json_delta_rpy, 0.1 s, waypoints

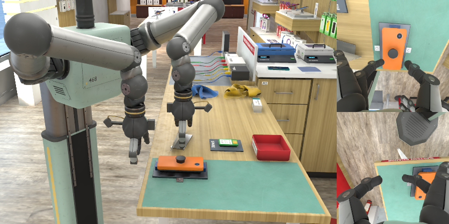R 413 -138 123, -1 0 -100, -58 82 0, 41, tips 0 -31 129, 23 101 131, 0 27 131, -23 101 131. L 447 58 124, 0 0 -100, 56 -83 0, 46, tips 0 36 145, 23 -103 129, 0 -27 146, -23 -103 129. Base. Camera 1077 -820 651, -58 73 -37, 79 62 0

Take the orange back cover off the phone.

{"right": {"position": {"x": 0.0, "y": 0.4, "z": 0.2}, "rotation": {"roll": 0.3, "pitch": 0.0, "yaw": 0.1}, "grip": 0.24, "thumb": {"thumb_x": 0.0, "thumb_y": -0.7, "thumb_z": 3.3}, "index": {"index_x": 0.0, "index_y": 0.9, "index_z": -1.4}, "middle": {"middle_x": 0.0, "middle_y": -6.1, "middle_z": -2.5}, "ring": {"ring_x": 0.0, "ring_y": 0.9, "ring_z": -1.4}}, "left": {"position": {"x": -6.0, "y": -7.5, "z": -20.1}, "rotation": {"roll": -0.3, "pitch": 0.0, "yaw": -0.8}, "grip": 0.34, "thumb": {"thumb_x": 0.0, "thumb_y": -3.3, "thumb_z": -0.1}, "index": {"index_x": 0.0, "index_y": 0.3, "index_z": -0.2}, "middle": {"middle_x": 0.0, "middle_y": -1.2, "middle_z": 0.2}, "ring": {"ring_x": 0.0, "ring_y": -0.2, "ring_z": -0.7}}, "base": {"forward": 0.5, "left": 0.1, "turn_left": 0.0}}
